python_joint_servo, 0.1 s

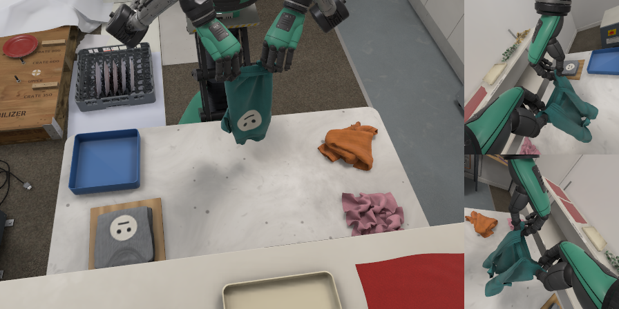R joints 89 25 -42 85 67 -97 11, 565 -77 456, 1 0 -100, 80 60 1, 0, tips 16 44 122, 21 59 126, 4 60 126, -12 52 122, -28 55 109. L joints 86 15 -36 83 60 -102 8, 557 41 458, 0 0 -100, -76 65 0, 0, tips 17 -45 121, 22 -60 125, 4 -59 124, -13 -55 122, -28 -56 109. Torso joints 261. Base. Camera 1204 -193 1093, -52 11 -85, 18 98 2
right.servo_j([1.555, 0.429, -0.729, 1.482, 1.163, -1.695, 0.184])
right.gripper.move(0.000)
right.move_thumb(0.016, 0.044, 0.122)
right.move_index(0.021, 0.059, 0.126)
right.move_middle(0.004, 0.060, 0.126)
right.move_ring(-0.012, 0.052, 0.122)
right.move_little(-0.028, 0.055, 0.109)
left.servo_j([1.509, 0.269, -0.623, 1.452, 1.040, -1.782, 0.144])
left.gripper.move(0.000)
left.move_thumb(0.017, -0.045, 0.121)
left.move_index(0.022, -0.060, 0.125)
left.move_middle(0.004, -0.059, 0.124)
left.move_ring(-0.013, -0.055, 0.122)
left.move_little(-0.028, -0.056, 0.109)
torso.move(0.261)
base.move(0.000, 0.000, 0.000)

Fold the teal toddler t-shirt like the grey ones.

right.servo_j([1.499, 0.486, -0.711, 1.643, 1.172, -1.722, 0.273])
right.move_thumb(0.019, 0.069, 0.109)
right.move_index(0.020, 0.040, 0.118)
right.move_middle(0.004, 0.051, 0.122)
right.move_ring(-0.012, 0.053, 0.122)
left.servo_j([1.464, 0.329, -0.634, 1.597, 1.091, -1.790, 0.213])
left.move_thumb(0.019, -0.066, 0.110)
left.move_index(0.020, -0.043, 0.118)
left.move_middle(0.004, -0.053, 0.121)
left.move_little(-0.028, -0.057, 0.110)
